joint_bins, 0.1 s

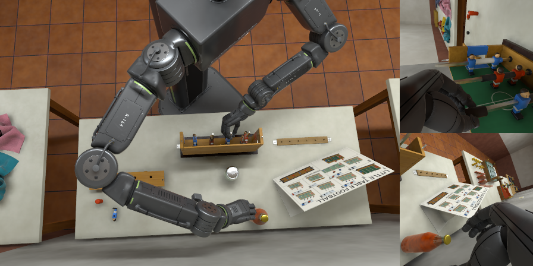R joints 103 76 -118 104 115 -38 -70, 503 -321 988, 33 -9 -94, 26 97 0, 50, tips 13 8 104, 18 71 105, 4 71 105, -11 71 102, -23 73 91. L joints 49 24 -103 114 23 -27 -34, 293 -130 842, 54 -47 -70, 64 76 -2, 6, tips 12 -30 105, 18 -50 106, 3 -46 105, -11 -41 102, -24 -43 92. Torso joints 774. Base. Camera 387 -371 1946, -16 14 -98, 68 73 0

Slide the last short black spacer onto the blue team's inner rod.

128 128 128 128 128 128 128 160 128 128 128 128 128 128 128 128 128 128 128 128 128 128 128 122 127 128 119 122 136 126 0 128 128 128 128 128 128 128 128 128 128 128 128 128 128 128 128 128 128 128
